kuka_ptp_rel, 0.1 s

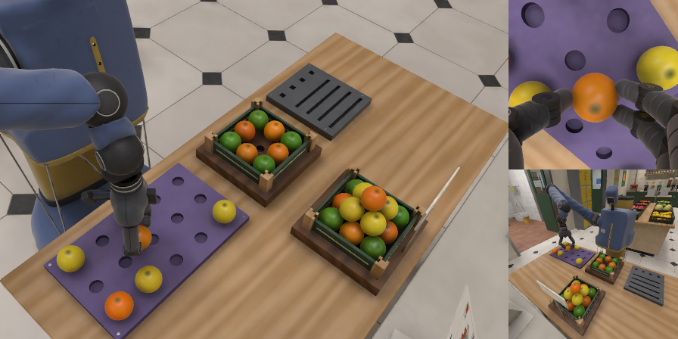R joints 137 34 -119 122 -70 32 32, 615 -148 70, 0 0 -100, -79 61 0, 43, tips 0 -33 176, 15 32 178, -15 32 178. Torso joints 391. Base. Camera 1122 -370 945, -43 47 -77, 67 74 8

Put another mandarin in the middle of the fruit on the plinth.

PTP_REL {A1 -0.48, A2 -2.02, A3 1.67, A4 -0.95, A5 0.62, A6 1.27, A7 2.06}
GRIP(28.2)
